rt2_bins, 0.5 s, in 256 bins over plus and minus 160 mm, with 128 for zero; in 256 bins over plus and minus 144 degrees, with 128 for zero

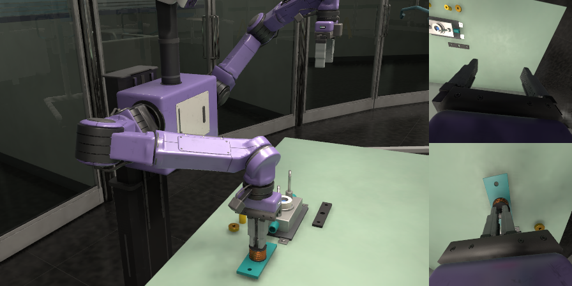R 482 -312 61, 0 0 -100, -100 -3 0, 11. L 475 242 393, 0 0 -100, 0 100 0, 94. Base. Camera 793 -1079 609, -45 82 -35, 88 47 -3

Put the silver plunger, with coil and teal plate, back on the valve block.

0 127 139 188 128 128 128 255 128 128 128 128 128 128 0 128 128 128
